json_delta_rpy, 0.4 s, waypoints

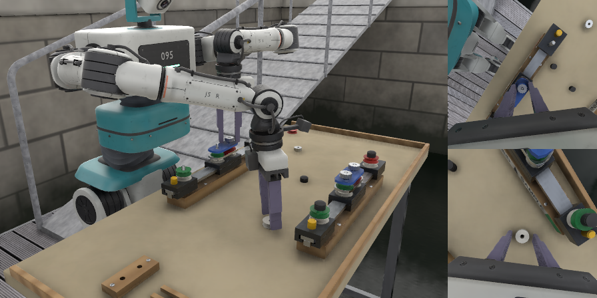R 570 -148 23, 6 6 -100, 71 -71 0, 56. L 339 28 113, 0 0 -100, 74 67 0, 33. Base. Camera 930 -832 463, -54 77 -34, 82 58 -1

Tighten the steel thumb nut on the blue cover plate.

{"right": {"position": {"x": 0.5, "y": 0.1, "z": -7.9}, "rotation": {"roll": 0.0, "pitch": -0.2, "yaw": 0.0}}, "left": {"position": {"x": -0.3, "y": 0.1, "z": -0.3}, "rotation": {"roll": 0.0, "pitch": 0.0, "yaw": 54.5}}, "base": {"forward": 0.1, "left": 0.0, "turn_left": 0.0}}
